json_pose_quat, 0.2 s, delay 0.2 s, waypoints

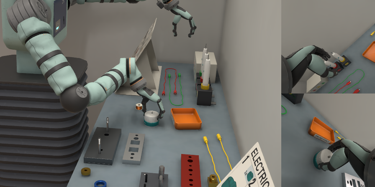R 455 -131 35, 2 -1 -100, 93 -36 2, 45, tips 14 10 104, 16 68 105, 2 68 104. L 559 78 300, 0 0 -100, -100 0 0, 44, tips 13 -11 105, 18 -68 105, 4 -68 105. Base. Camera 466 -1408 672, -4 92 -40, 100 6 3
{"right": {"position": [0.455, -0.131, 0.035], "rotation": [0.007, 0.824, 0.566, 0.004], "gripper": 0.045, "thumb": [0.014, 0.010, 0.104], "index": [0.016, 0.068, 0.105], "middle": [0.002, 0.068, 0.104]}, "left": {"position": [0.559, 0.078, 0.300], "rotation": [0.000, -0.707, 0.707, 0.002], "gripper": 0.044, "thumb": [0.013, -0.011, 0.105], "index": [0.018, -0.068, 0.105], "middle": [0.004, -0.068, 0.105]}, "base": [0.000, 0.000, 0.000]}

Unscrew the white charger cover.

{"right": {"position": [0.454, -0.131, 0.025], "rotation": [-0.001, 0.666, 0.746, 0.000], "gripper": 0.031, "thumb": [0.016, 0.051, 0.090], "index": [0.017, 0.042, 0.099], "middle": [0.004, 0.053, 0.102]}, "left": {"position": [0.562, 0.079, 0.299], "rotation": [0.000, -0.707, 0.707, 0.001], "thumb": [0.013, -0.011, 0.104], "middle": [0.004, -0.067, 0.105]}}
